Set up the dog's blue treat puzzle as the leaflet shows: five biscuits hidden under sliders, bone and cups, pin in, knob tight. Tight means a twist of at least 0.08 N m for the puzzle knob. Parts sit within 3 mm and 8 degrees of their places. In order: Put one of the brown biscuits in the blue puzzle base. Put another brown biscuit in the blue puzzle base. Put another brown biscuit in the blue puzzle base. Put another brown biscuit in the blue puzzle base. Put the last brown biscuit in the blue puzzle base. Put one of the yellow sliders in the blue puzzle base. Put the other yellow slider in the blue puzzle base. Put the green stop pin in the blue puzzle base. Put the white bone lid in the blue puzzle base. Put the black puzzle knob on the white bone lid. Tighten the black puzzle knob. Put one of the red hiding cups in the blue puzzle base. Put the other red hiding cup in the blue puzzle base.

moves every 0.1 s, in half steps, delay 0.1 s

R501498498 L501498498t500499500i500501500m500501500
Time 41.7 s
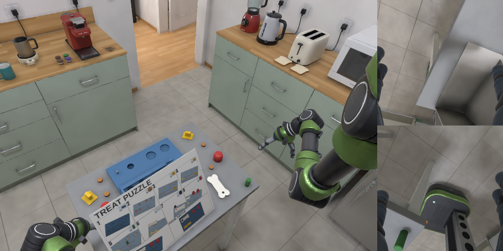C545 R612721431501600503598500479126t500425646i512574647m488574647e597660345 L420721322499600505555497583126t500575645i512426647m488426647e485652262

R508500500506500498500 L498488507504502501500t500491500i500509500m500509500
R519502501514500498500 L493470521511504501500t500488500i500512500m500512500
R535508500524502497500 L490444538518508503500t500489500i500511500m500511500
R548514499534502497500 L490422555525512508500t500489500i500511500m500511500
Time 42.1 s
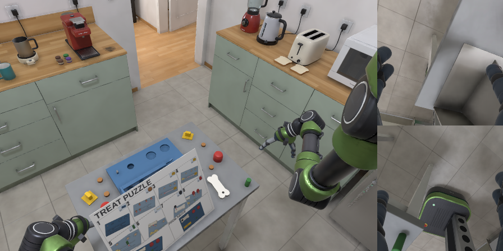C545 R614722431502600508598500479126t500425646i512574647m488574647e597660345 L419718324499600508557494582113t500566646i512436647m488436647e484652263

R552518494540504493500 L494406566529516513500t500497500i500500499m500500499
R553520487543504492500 L499400571530520517500t500491501i500507501m500507501
R546522479545504489500 L506396573528520519500t500497500i500503500m500503500
R538524473545506489500 L510396572527522522500t500497500i500505500m500505500
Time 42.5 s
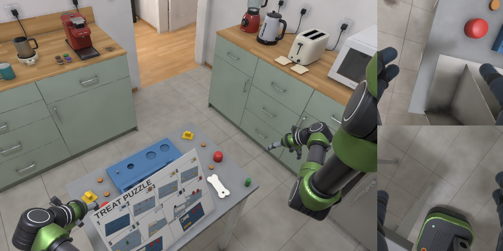C545 R622725431505595530597502477126t500425646i512574647m488574647e595661337 L418703336493597524565486575098t500557646i512442647m488442647e484651264

R528524465545506489500 L514396571527520522500t500498499i500503499m500503499
R520524459544508488500 L517396568527522523500t500490500i500507500m500507500
R508522456544508488500 L521396567527522523500t500477499i500516500m500516500
R500520454542508488500 L523394566527522523500t500501500i500499500m500499500
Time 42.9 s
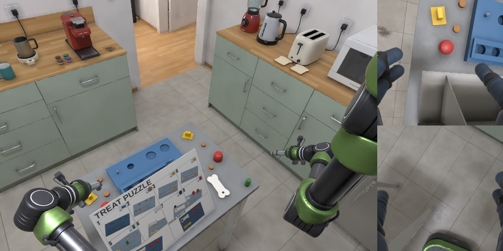C545 R627729426512584553597502474126t500425646i512574647m488574647e589662326 L420685349485590540575485564084t500550646i512449647m488449647e485651266

R492514457542508488500 L525392566527520523500i500495500m500495500
R486508458544508486500 L526392563527520523500
R481502464544508486500 L528392561526520526500
R479496471543506484500 L528392561526520526500
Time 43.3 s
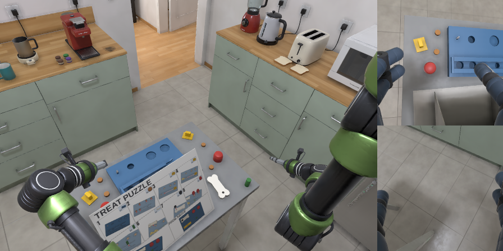C545 R626731420521567571596502471126t500425646i512574647m488574647e580660316 L424667360478580555584487552088t500553646i512447647m488447647e486651269

R481490478539504485500 L529390560527520523500
R486486487534504486500 L531390558527520523500
R492486492526502490500 L532392555527520522500
R495490497517502493500 L530390556527518523500
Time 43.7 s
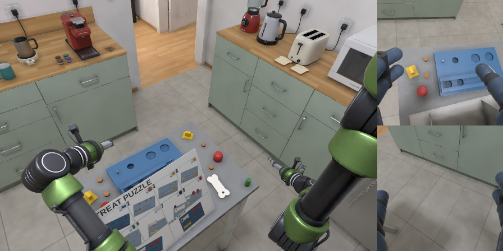C545 R623728417528547584595500468126t500425646i512574647m488574647e573658310 L429647372475566571592493539090t500554646i512447647m488447647e485649274

R499492498512500497500 L529398550524516520500
R500496500506500498500 L525412543521514517500
L519432530516512514500
L514454519513508509500
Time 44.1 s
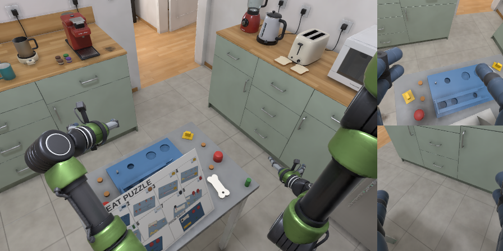C545 R622728417529542586595500468126t500425646i512574647m488574647e573658310 L433631381475553581595499530090t500554646i512447647m488447647e483646278

L509472510
R501498498
L502494499502502501500
hold
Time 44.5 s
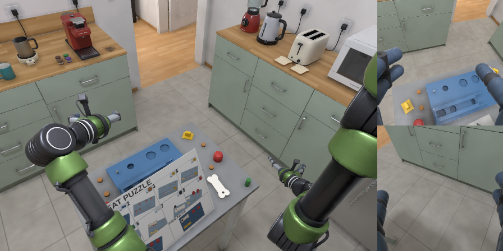C545 R622727417529542586595500468126t500425646i512574647m488574647e573658310 L434628382476550583596500528090t500554646i512447647m488447647e483645279

hold
L501498498500500500500
hold
L501498498
R501498498
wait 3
B499499501
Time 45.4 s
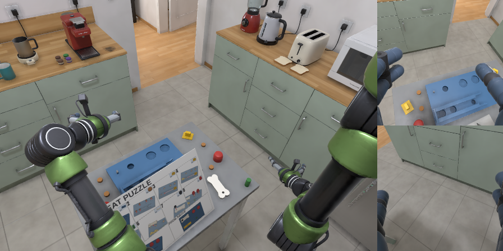C545 R622727417529542586595500468126t500425646i512574647m488574647e573658310 L434627382476550583596500528090t500554646i512447647m488447647e483645279

B496496505
B491491511
B487485516
B483481521
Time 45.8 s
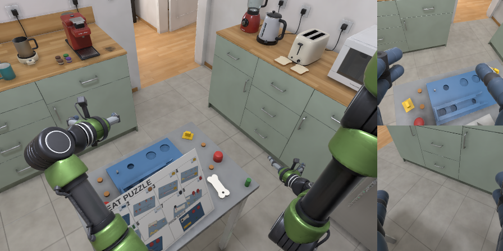C545 R622727418527542587595500470126t500425646i512574647m488574647e575658310 L434628379474550583595500530090t500554646i512447647m488447647e485645278

B479477526
B475472531
B472467535
B469464540
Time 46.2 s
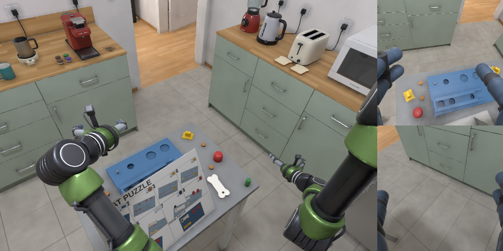C545 R625727425519542589598500479126t500425646i512574647m488574647e588658314 L442627369467550580592500539090t500554646i512447647m488447647e503645273

B466461544
B463457547
R504500499 B460454550
B458451554
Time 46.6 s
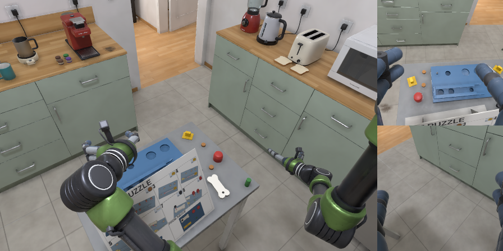C545 R626727436506542591600500493126t500425646i512574647m488574647e606658321 L453628355456550575586500551090t500554646i512447647m488447647e527645268

B457448557
B455446558
B454445560
B453444561
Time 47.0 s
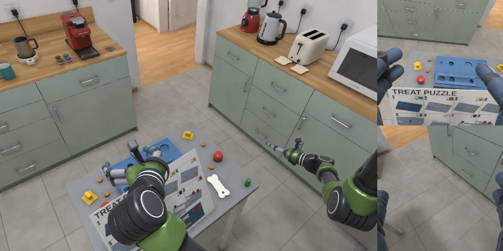C545 R626727450491542590599500510126t500425646i512574647m488574647e626658333 L470627340444550566576500565090t500554646i512447647m488447647e557645267

B452443562
B452442563
B452442563
B452443562
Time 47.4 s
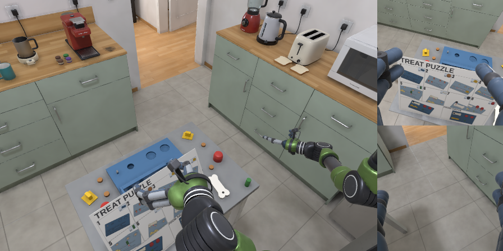C545 R624727463476542588596500526126t500425646i512574647m488574647e640658345 L487627329434550556564500577090t500554646i512447647m488447647e581645270

B453445560
B455446559
B456448557
B458450555
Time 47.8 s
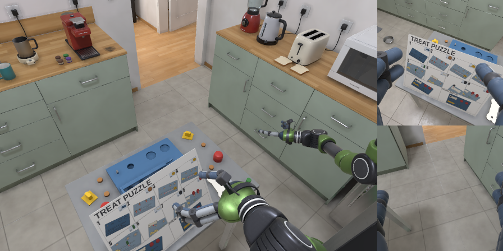C545 R619727477461542582590500543126t500425646i512574647m488574647e656658363 L509627321425550543550500587090t500554646i512447647m488447647e611645279

B460453552
B462455549
B464459545
B468463541
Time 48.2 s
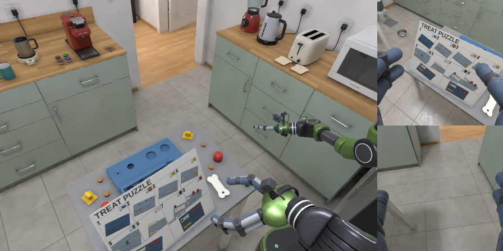C545 R613727487449542575583500556126t500425646i512574647m488574647e667658381 L527627316419550531536500593090t500554646i512447647m488447647e636645291

B471467537
B474470532
B478475528
B482480523
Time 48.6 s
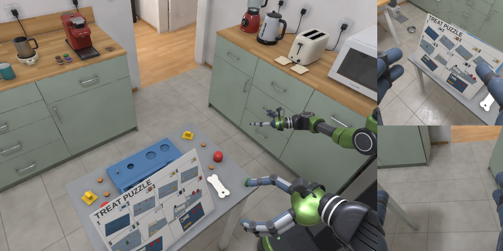C545 R608727494441542569576500565126t500425646i512574647m488574647e674658395 L541627315416550522526500597090t500554646i512447647m488447647e653645303

B486485518
B490489512
B494493507
hold
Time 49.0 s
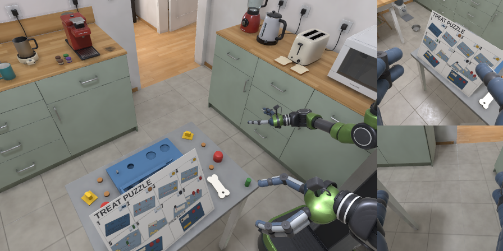C545 R605727497438542566573500568126t500425646i512574647m488574647e676658402 L547627315415550518521500598090t500554646i512447647m488447647e660645309

hold
hold
hold
hold
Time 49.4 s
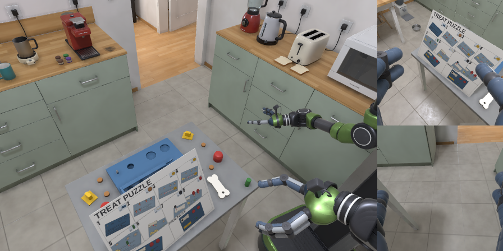C545 R605727497438542566573500568126t500425646i512574647m488574647e676658403 L547628315415550518521500598090t500554646i512447647m488447647e661645309

hold
hold
hold
hold
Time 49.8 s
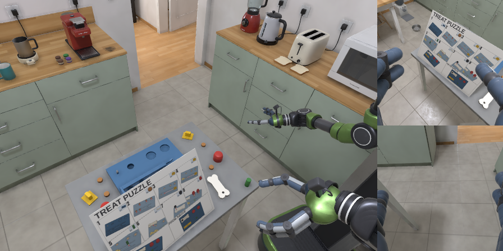C545 R605727497438542566573500568126t500425646i512574647m488574647e676658403 L547627315415550518521500598090t500554646i512447647m488447647e661645309

R501522496503500495500 Lt500499500i500502500m500502500
R500548492505498488500 Lt500490500i500510500m500510500
R495580483508494477500 Lt500489500i500511500m500511500
R490598472508488471500 Lt500489500i500511500m500511500
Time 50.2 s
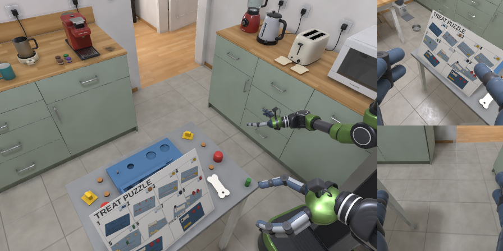C545 R605732496439543567573496569126t500425646i512574647m488574647e676659404 L547628315415550518521500598080t500549646i512452647m488452647e661645309

R484604457509482466500 Lt500489500i500512500m500512500
R477598446507476465500 Lt500488500i500512500m500512500
R471586435503470466500 Lt500488500i500512500m500512500
R470572430501468468500 Lt500487500i500512500m500512500
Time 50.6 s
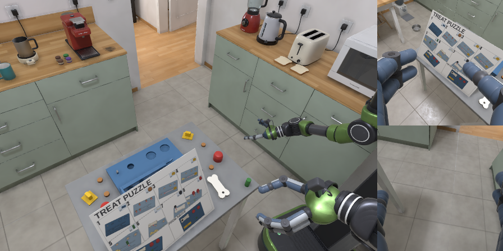C545 R601751488441553562560478577126t500425646i512574647m488574647e677660412 L547627315415550518521500598049t500533646i512467647m488467647e661645309

R468558424498466469500 Lt500495499i500504499m500504499
R468548422498464471500 Lt500486495i500511497m500511497
R467538418496462472500 Lt500497499i500502499m500502499
R472532414496462472500 Lt500488497i500509498m500509498
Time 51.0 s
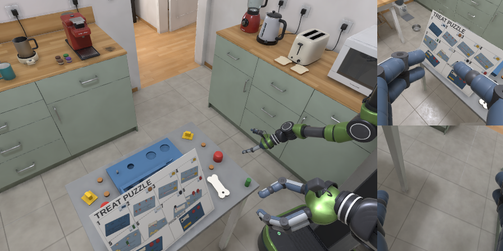C545 R596760476440562551542470586126t500425646i512574647m488574647e678661415 L547627315415550518521500598030t500522644i512476645m488476645e661645309

R475522411494464473500 Lt500504502i500500501m500500501
R478516408496464472500 Lt500497500i500503500m500503500
R486510406496466472500 Lt500506502i500497502m500497502
R491504403498466469500 Li500498501m500498501
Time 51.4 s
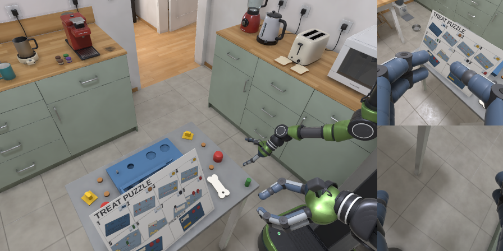C545 R591764461442573537518467593126t500425646i512574647m488574647e679661418 L547627315415550518521500598025t500520644i512479645m488479645e661645309

R501498402500468469500
R511490399503468468500
R525484397507468467500
R537476394510470468500
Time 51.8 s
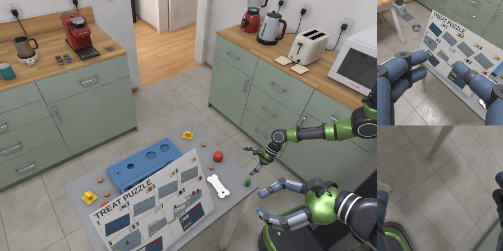C545 R592764441452583527491465593126t500425646i512574647m488574647e684660422 L547627315415550518521500598030t500524645i512477646m488477646e661645309

R549470395511470472500
R562466397510470476500
R574466402507470481500
R584468406502470485500
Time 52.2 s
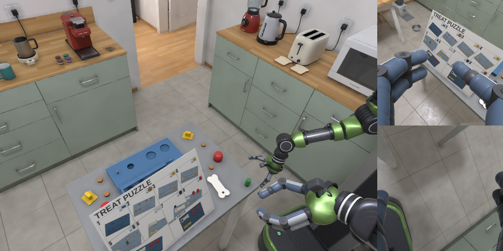C545 R599759426460588525472462588126t500425646i512574647m488574647e690659426 L547627315415550518521500598030t500524645i512477646m488477646e661645309

R593476411497468488500
R598480419491466490500
R591488431488470493500
R578492445486474496500
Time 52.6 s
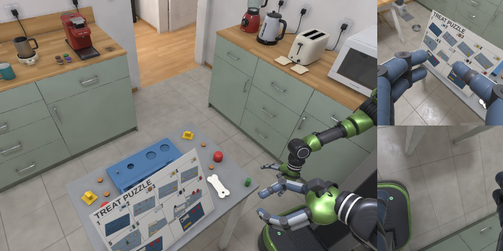C545 R616755409462591516452466581126t500425646i512574647m488574647e701655437 L547627315415550518521500598030t500524645i512477646m488477646e661645309

R558496463489482497500
R539498477491486498500
R521500488
hold
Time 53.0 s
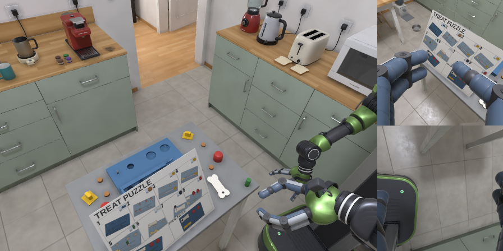C545 R624755404462592508445470578126t500425646i512574647m488574647e703654441 L547627315415550518521500598030t500524645i512477646m488477646e661645309

hold
hold
R502498501
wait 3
L504498501
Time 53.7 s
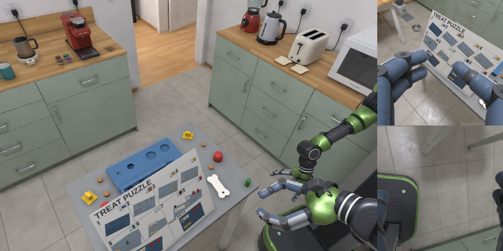C545 R624755404462592507444471577126t500425646i512574647m488574647e704653441 L547627315415550518521500598030t500524645i512477646m488477646e661645309

hold
hold
L504498501
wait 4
B500497500
B500493501
B501490502
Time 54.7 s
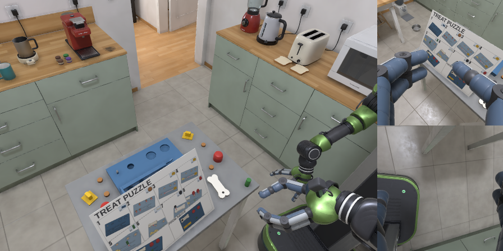C545 R624755404462592507444471577126t500425646i512574647m488574647e704653442 L547627315415550518521500598030t500524645i512477646m488477646e661645310

B501487503
B501483503
L501498504 B500480503
B501477504
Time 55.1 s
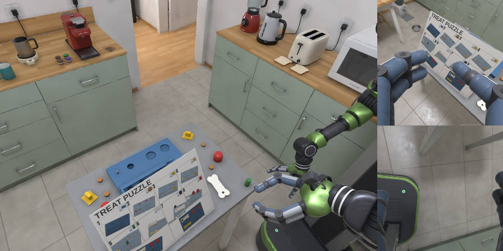C545 R621755409462592507443471577126t500425646i512574647m488574647e701653447 L545627319415550517520500598030t500524645i512477646m488477646e659645314

B501474505
B502470505
B501467506
B502464506
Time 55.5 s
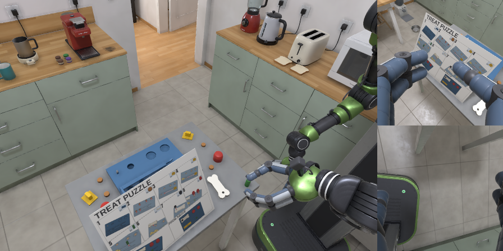C545 R615755420462592506442471576126t500425646i512574647m488574647e693653460 L541627329415550516518500598030t500524645i512477646m488477646e654645327

B502462507
B502459507
B502456508
B502453508
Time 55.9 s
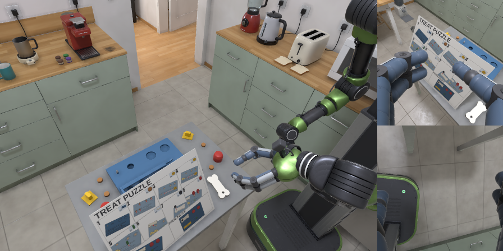C545 R608755432462592506441471575126t500425646i512574647m488574647e687653471 L535627339415550514517500599030t500524645i512477646m488477646e649645337

B502450509
B503448509
R501500502 B503446510
B503443510
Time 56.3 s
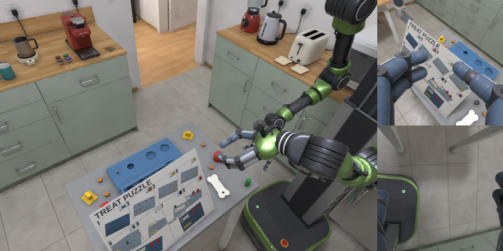C545 R597755448462592505439471573126t500425646i512574647m488574647e675653489 L527627354414550512514500599030t500524645i512477646m488477646e641645354

B503441510
B503439510
B503438511
B503436512
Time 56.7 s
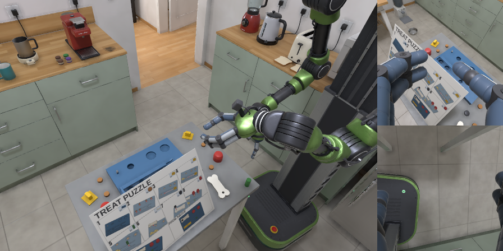C545 R584755468461592504436471571126t500425646i512574647m488574647e661653510 L516627372414550510511500599030t500524645i512477646m488477646e631645375

B504434512
B504433512
B504432512
B503431512
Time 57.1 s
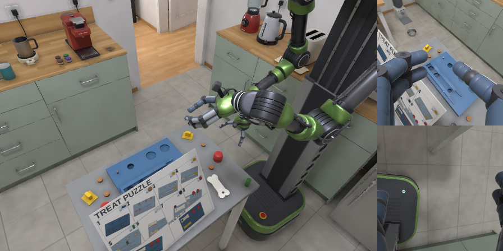C545 R566755491461592502434471569126t500425646i512574647m488574647e639653540 L502627392414550506507500600030t500524645i512477646m488477646e616645403

B503429512
B504428512
B504428513
B504428513
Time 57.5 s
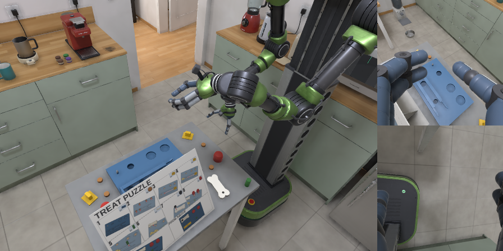C545 R551755511461592501431471567126t500425646i512574647m488574647e625653558 L491627410413550503504500600030t500524645i512477646m488477646e605645421

B504427513
B504427513
B504427513
B504427513
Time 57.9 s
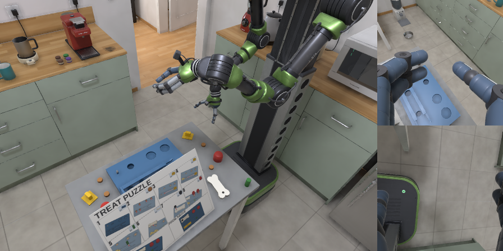C545 R532755532461592499429471564126t500425646i512574647m488574647e604653583 L476627429413550500500500600030t500524645i512477646m488477646e590645445

B504428513
B503428512
B503429512
B504429512
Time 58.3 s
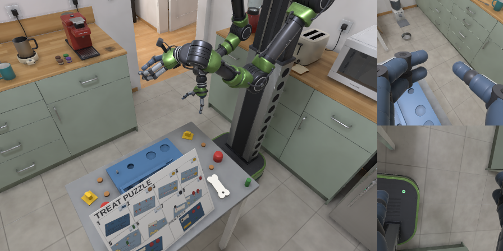C545 R512755553461592498426471561126t500425646i512574647m488574647e583653607 L460627448413550497496500600030t500524645i512477646m488477646e573645468

B504430512
B504431512
B503433512
B503434512
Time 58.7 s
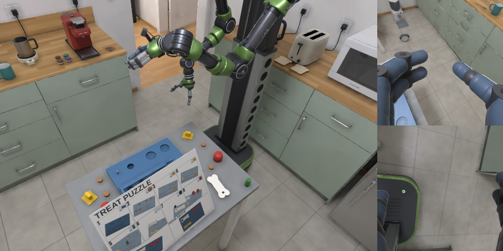C545 R493755573462592496424471558126t500425646i512574647m488574647e562653629 L444627466414550493492500600030t500524645i512477646m488477646e557645490

B503436512
B504438511
B503439511
B503441510
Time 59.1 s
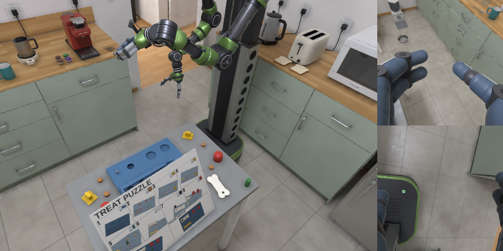C545 R475755590462592495422471556126t500425646i512574647m488574647e541653648 L430627482414550490489500599030t500524645i512477646m488477646e541645509

B503443510
B503445509
B503447509
B503450509
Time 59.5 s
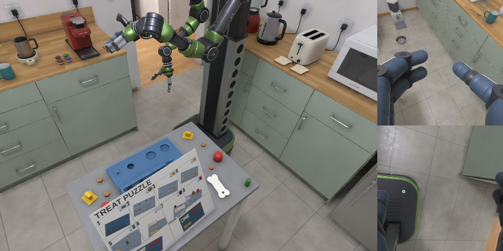C545 R458755605462592494421471554126t500425646i512574647m488574647e522653665 L416627495414550488486500599030t500524645i512477646m488477646e526645527

B502453509
B502456508
B502458507
B502461507
